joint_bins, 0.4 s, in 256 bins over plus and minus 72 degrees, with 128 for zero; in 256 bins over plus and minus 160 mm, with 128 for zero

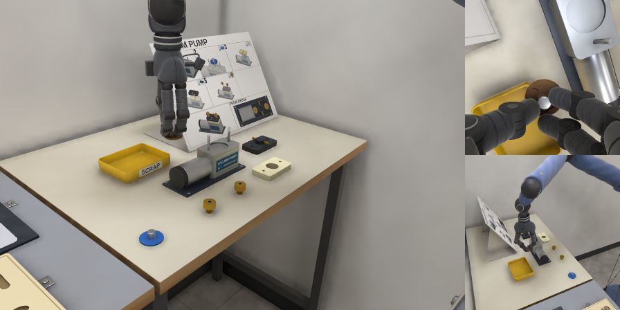R joints 118 14 -119 84 -72 30 -13, 854 -24 112, -1 0 -100, -99 16 1, 2, tips 0 -14 176, 15 15 178, -15 6 177. Torso joints 567. Base. Camera 71 351 444, 74 -53 -42, -56 -83 5

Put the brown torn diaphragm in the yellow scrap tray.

123 119 127 116 128 128 154 0 128 128 128 128 128 128 128 128 128 129 128 128 128
